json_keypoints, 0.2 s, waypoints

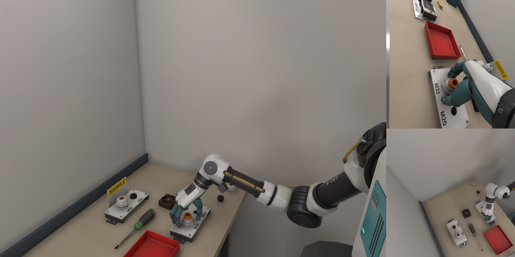R 495 -327 39, 0 -1 -100, 73 69 -1, 59, tips 15 10 124, 24 84 125, 6 84 125, -10 40 66, -22 39 59. Base. Camera 215 386 693, 32 -87 -37, -94 -35 1
{"arm": {"points": [495.0, -326.0, 158.8, 465.9, -353.9, 39.0, 523.6, -299.4, 38.6], "thumb": [14.9, 9.7, 124.4], "index": [24.2, 83.7, 125.4], "middle": [6.0, 84.3, 125.3], "ring": [-9.8, 40.1, 65.9], "little": [-21.5, 38.9, 59.1]}, "base": [0.0, 0.0, 0.000]}

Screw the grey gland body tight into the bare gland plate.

{"arm": {"points": [495.0, -327.0, 158.1, 481.5, -364.7, 38.2, 508.2, -289.5, 38.1], "thumb": [14.9, 9.8, 124.4], "index": [24.4, 83.1, 125.4], "middle": [6.5, 84.8, 126.0], "ring": [-9.9, 40.2, 65.5], "little": [-21.1, 38.9, 58.6]}}
